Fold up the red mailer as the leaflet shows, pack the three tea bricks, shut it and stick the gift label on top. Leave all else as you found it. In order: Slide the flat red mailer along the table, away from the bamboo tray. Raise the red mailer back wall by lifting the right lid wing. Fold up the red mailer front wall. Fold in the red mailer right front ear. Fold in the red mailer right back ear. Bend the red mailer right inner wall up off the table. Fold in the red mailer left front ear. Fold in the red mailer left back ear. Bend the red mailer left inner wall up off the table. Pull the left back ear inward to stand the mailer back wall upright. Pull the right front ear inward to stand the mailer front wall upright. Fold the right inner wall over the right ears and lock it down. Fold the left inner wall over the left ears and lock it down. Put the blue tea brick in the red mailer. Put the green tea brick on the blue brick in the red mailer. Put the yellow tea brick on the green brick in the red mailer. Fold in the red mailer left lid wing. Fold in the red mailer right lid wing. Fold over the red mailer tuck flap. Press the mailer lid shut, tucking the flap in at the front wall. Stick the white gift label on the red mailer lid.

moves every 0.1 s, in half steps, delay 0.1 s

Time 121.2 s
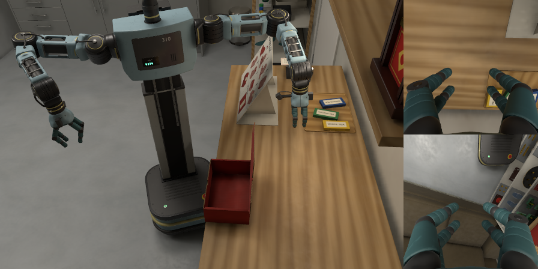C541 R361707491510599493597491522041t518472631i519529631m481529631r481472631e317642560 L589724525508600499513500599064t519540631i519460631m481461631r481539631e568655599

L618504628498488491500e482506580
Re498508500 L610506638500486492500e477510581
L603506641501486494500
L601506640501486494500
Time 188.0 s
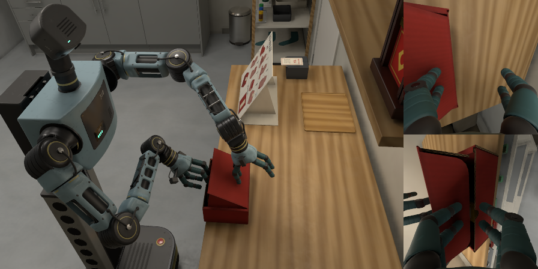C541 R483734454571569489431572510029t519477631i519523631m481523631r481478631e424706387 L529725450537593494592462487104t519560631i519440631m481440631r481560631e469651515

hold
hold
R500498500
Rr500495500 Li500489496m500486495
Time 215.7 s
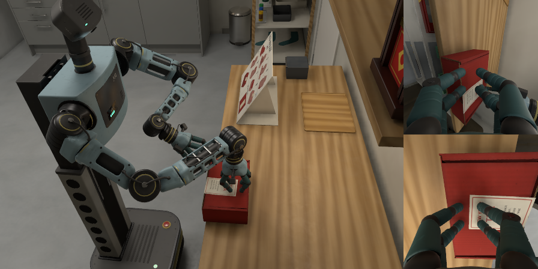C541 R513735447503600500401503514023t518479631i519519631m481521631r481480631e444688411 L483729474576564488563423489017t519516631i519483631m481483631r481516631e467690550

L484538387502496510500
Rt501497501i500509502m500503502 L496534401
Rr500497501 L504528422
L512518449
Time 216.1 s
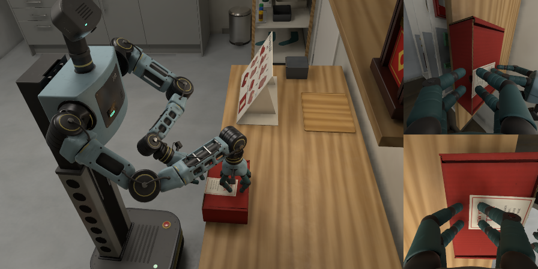C541 R513735447503600500401503513024t518479631i519520631m481522631r481479631e444688411 L480735456572568491568427490017t519516631i519483631m481483631r481516631e461693532

Rt500498500i500508502m500502501 L520510471
Rm500502501r500498500 L526504486
Rt500499500i500507502r500499500 L527502494
Rt500501500i500503501m500499500r500502499
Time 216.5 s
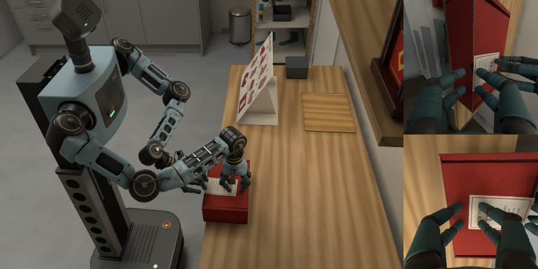C541 R513735447503600500401503513027t519478631i519521631m481521631r481479632e444688411 L483737450572568490568427490017t519516631i519483631m481483631r481516631e461692529

Rt500505499i500494499m500493498r500508498 L510500500
Rt500509497i500488496m500488496r500513496 L504500499
Rt500511497i500485495m500485495r500515495
Rt500499501i500500501m500503501r500496501
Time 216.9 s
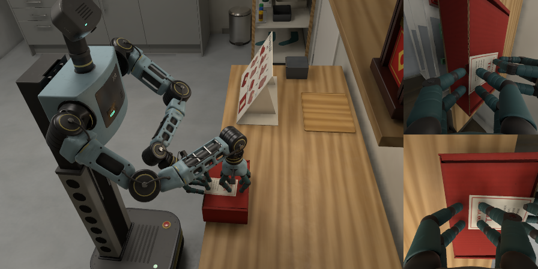C541 R512736447502600500401502514018t519483630i519518630m481514629r481487629e444688411 L485737450572568490568427490017t519516631i519483631m481483631r481516631e461692530

hold
Rt500492503i500509503
Rt500491503i500510503m500509503r500492502 L498500502
Rt500491503i500510503m500509503r500493502 L501500506
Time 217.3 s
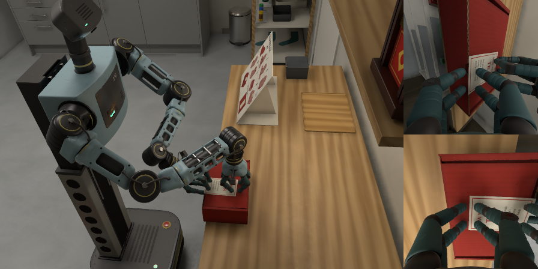C541 R512736446503600500401503514013t518485630i519514629m481514629r481484630e444688410 L485737450572568490568427490017t519516631i519483631m481483631r481516631e461692530

Rt500491503i500510503m500509503r500494502 L503500508
Ri500510503m500509503r500495502 L505498507
Rt500491502m500509503 L507496503
Ri500508502m500509502
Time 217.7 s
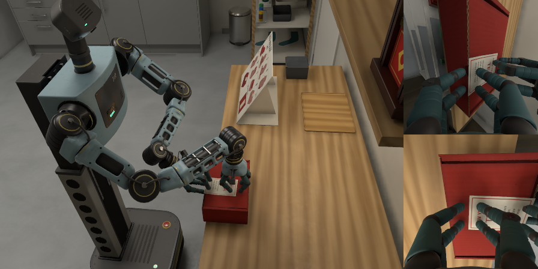C541 R512735446503600500401503514021t518481631i519519631m481518631r481480631e444688410 L485737451572568490568427490017t519516631i519483631m481483631r481516631e462692531

Ri500508502
Ri500507502 Lm500501500
Rt500496501 Lm500502500
Rt500497501r500498500
Rt500499501i500504502r500499500 Li500501501
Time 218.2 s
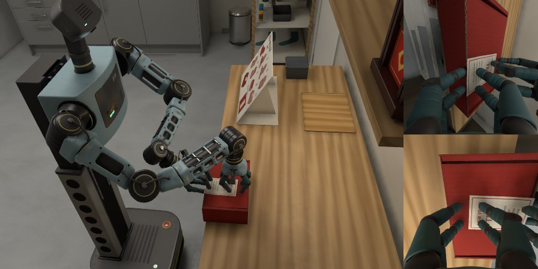C541 R513735446503600500401503514029t518477632i519522632m481522631r481478632e444688411 L486737451572568490568427490017t519516631i519483631m481483631r481516631e462692531

Rm500504501 L502500502500504500500m500503500
Rt501500500i500503501r500501499 L504498501500512500500
Rt500501499m500503501r500502499 L504496501500514500500i500501500
Rt500502499i500502501m500502501 L504494501m500503499
Rm500502501 L504492499
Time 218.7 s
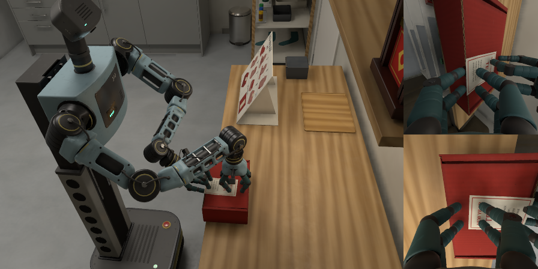C541 R512735446503600500401503514028t519477632i519522631m481522631r481479631e444688411 L486736451571569486567427486018t519516631i519482632m481484632r481516631e463691533

Rt500503500i500502501m500501501r500501500 L504490499i500503499
Ri500501501 L504490499i500504499
Rm500500501 Li500505498
Rt500502499 L502496502i500506498
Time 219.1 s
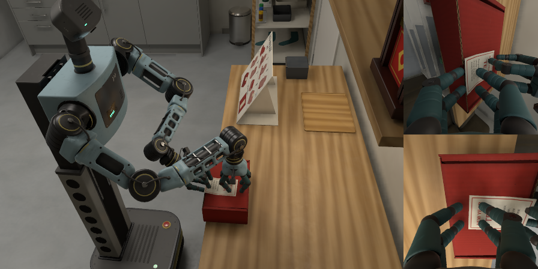C541 R512735446502600500401502514027t519479632i519522631m481522632r481480631e444688411 L486735451571569485567427485017t519516631i519483632m481483631r481516631e463691533

Rt500503499i500500501 Li500501499
Rm500499500 Li500499500
Rt500501500i500500501
Rt500499500m500499500
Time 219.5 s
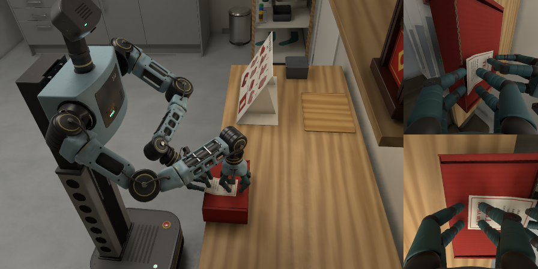C541 R512735446502600500401502514023t519481631i519521631m481521631r481480631e444688411 L486734451571568485567427485016t519516631i519484631m481484631r481516631e463690533

Lm500502499
Ri500500501m500499500 L502502500
Rm500498500 L504502499
hold
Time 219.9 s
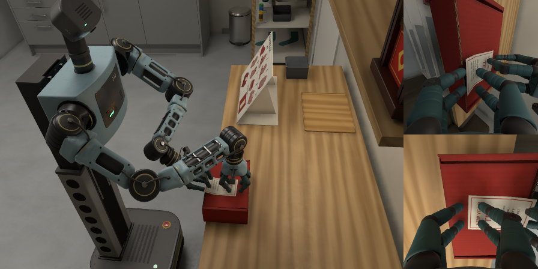C541 R512735446502600500401502514024t519480631i519520631m481521631r481480631e444688411 L486734451571568485567427485016t519516631i519484631m481485631r481516631e463690533

Ri500499500
Lm500501500
Rm500498500
hold
Ri500499501m500497500
L504498499
L506496499
L508492501500498498500m500501500
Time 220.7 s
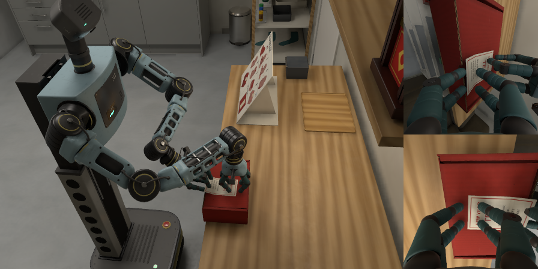C541 R512735446502600500401502514023t519480631i519520631m481520631r481480631e444688411 L486734451571569485567427485016t519516631i519484631m481484631r481516631e464690533

L510492500500496498500m500502500
L512494500
L514496500m500505499
L514496502500498500500
